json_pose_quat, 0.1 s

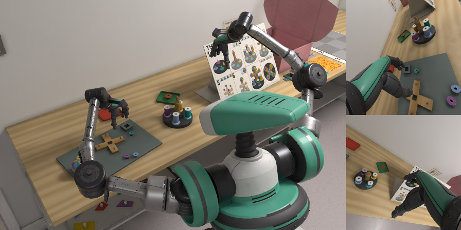R 573 -168 324, 0 0 -100, 100 0 0, 96, tips 15 -12 123, 21 106 124, 4 106 125, -13 107 122, -28 104 102. L 626 275 114, 0 -1 -100, -68 73 -1, 68, tips 15 -5 125, 24 -88 125, 6 -88 125, -10 -40 66, -22 -39 60. Base. Camera -442 521 960, 72 -33 -61, -42 -91 -1
{"right": {"position": [0.573, -0.168, 0.324], "rotation": [0.000, -0.707, -0.707, 0.000], "gripper": 0.096, "thumb": [0.015, -0.012, 0.123], "index": [0.021, 0.106, 0.124], "middle": [0.004, 0.106, 0.125], "ring": [-0.013, 0.107, 0.122], "little": [-0.028, 0.104, 0.102]}, "left": {"position": [0.626, 0.275, 0.114], "rotation": [0.001, -0.368, 0.930, -0.004], "gripper": 0.068, "thumb": [0.015, -0.005, 0.125], "index": [0.024, -0.088, 0.125], "middle": [0.006, -0.088, 0.125], "ring": [-0.010, -0.040, 0.066], "little": [-0.022, -0.039, 0.060]}, "base": [0.000, 0.000, 0.000]}

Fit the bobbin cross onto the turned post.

{"right": {"position": [0.573, -0.168, 0.323]}, "left": {"position": [0.624, 0.311, 0.082], "rotation": [-0.001, -0.398, 0.917, -0.002], "thumb": [0.015, -0.006, 0.125], "middle": [0.006, -0.089, 0.125], "ring": [-0.010, -0.041, 0.066], "little": [-0.021, -0.039, 0.060]}}
